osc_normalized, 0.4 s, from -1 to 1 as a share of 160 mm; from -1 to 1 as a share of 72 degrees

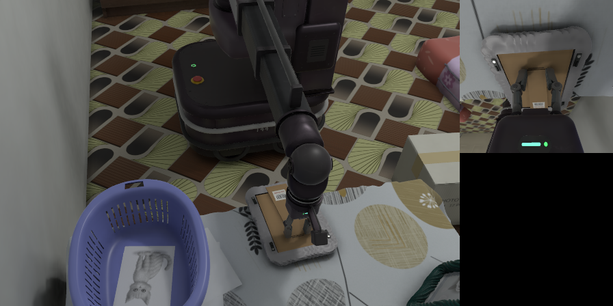R 116 880 28, 1 0 -100, 100 4 1, 30. Camera 366 1378 773, -15 -70 -70, -98 21 0

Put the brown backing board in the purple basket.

[-0.001, 0.002, 0.212, 0.001, 0.000, -0.002, 1.00]
